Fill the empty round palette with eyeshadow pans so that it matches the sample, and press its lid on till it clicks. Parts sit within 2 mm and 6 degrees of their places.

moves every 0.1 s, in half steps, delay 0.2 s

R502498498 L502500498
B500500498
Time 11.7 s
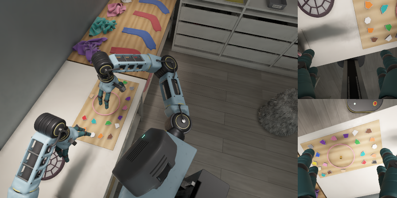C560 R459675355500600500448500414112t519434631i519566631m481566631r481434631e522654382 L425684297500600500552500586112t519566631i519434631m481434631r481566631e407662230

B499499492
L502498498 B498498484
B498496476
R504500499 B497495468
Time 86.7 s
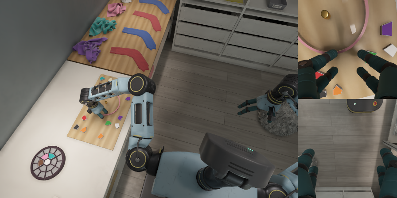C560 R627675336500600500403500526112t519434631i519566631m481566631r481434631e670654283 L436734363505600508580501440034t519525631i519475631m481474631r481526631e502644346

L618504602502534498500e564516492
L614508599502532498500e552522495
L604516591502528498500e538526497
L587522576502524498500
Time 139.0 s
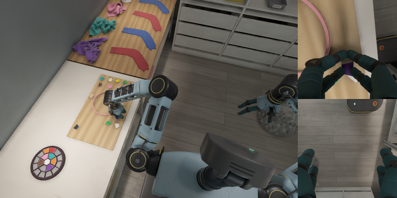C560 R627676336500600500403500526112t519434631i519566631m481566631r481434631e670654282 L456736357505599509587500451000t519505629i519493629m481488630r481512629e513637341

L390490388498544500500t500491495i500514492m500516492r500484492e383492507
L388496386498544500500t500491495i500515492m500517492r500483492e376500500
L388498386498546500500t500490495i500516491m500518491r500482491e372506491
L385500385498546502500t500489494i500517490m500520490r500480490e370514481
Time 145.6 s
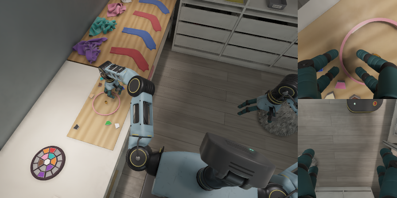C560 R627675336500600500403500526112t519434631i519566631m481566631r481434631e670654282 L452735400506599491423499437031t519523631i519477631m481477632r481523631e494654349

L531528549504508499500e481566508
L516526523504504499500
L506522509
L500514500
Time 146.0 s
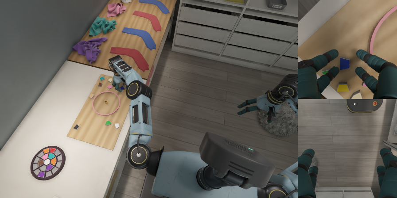C560 R627675336500600500403500526112t519434631i519566631m481566631r481434631e670654282 L459740411505599491419499442031t519523631i519477631m481477632r481523631e492665351

L498506498
hold
hold
hold
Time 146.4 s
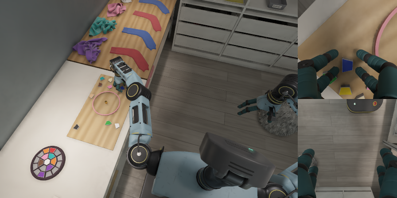C560 R627675336500600500403500526112t519434631i519566631m481566631r481434631e670654282 L459742411506599492419500442031t519523631i519477631m481477632r481523631e491667351

hold
hold
L501496496
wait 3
L499510496500502498500t500495500i500505500m500506500r500495500
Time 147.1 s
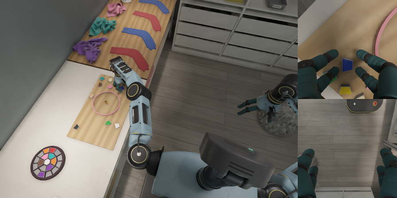C560 R627675336500600500403500526112t519434631i519566631m481566631r481434631e670654282 L459742411506599492419500442031t519523631i519477631m481477632r481523631e492666351

L499522496
L499524496t500495500i500505500m500506500r500495500
L500518498t500495500i500506500m500506500r500495500
L499510496500500500500t500495500i500505500m500506500r500495500
Lt500495500i500505500m500501500r500498500
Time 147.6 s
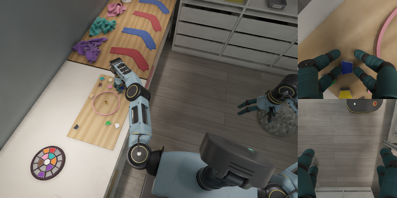C560 R626675336500600500403500526112t519434631i519566631m481566631r481434631e670654282 L459745411506599491418500443021t519518631i519481631m481482632r481518631e490669351

Lt500495500i500505500m500501499r500501500
L502502498t500499500i500501500m500504499r500498500
Lt500496498i500508497m500512496r500490497
hold
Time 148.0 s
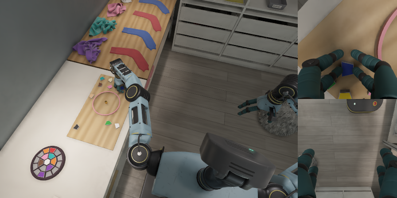C560 R627675336500600500403500526112t519434631i519566631m481566631r481434631e670654282 L459746411506599491418500443009t519512631i519487631m481483632r481518631e490669351

hold
hold
Lt500498499i500503499m500508497r500491497
L499502496t500497499i500503498m500509497r500492497
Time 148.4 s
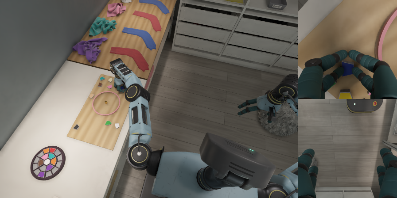C560 R627675335500600500403500526112t519434631i519566631m481566631r481434631e670654282 L459746411506599492418500443000t519509629i519493629m481489630r481513630e490669351

L499498496t500496499i500504498m500510497r500490497
L499492496t500496499i500505498m500511496r500489496
L500482498t500496498i500506497m500513494r500488495
L499470496t500496498i500507497m500514494r500487495
L493458485500492500500t500495498i500509496m500515493r500485494
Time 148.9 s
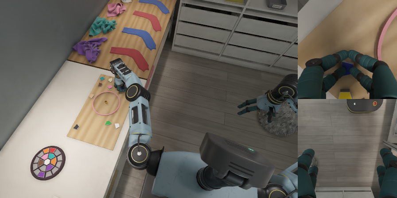C560 R627675336500600500403500526112t519434631i519566631m481566631r481434631e670654282 L459745411506599491418500443000t519507629i519495628m481489630r481513630e491668351

L485454472500482500500t500494497i500510495m500516492r500484493
L468454449500462500500i500510495m500517492r500483492
L452460425500446500500t500493497i500511494m500519491r500481491
L433470402498428500500t500492496i500512493m500520490r500480490
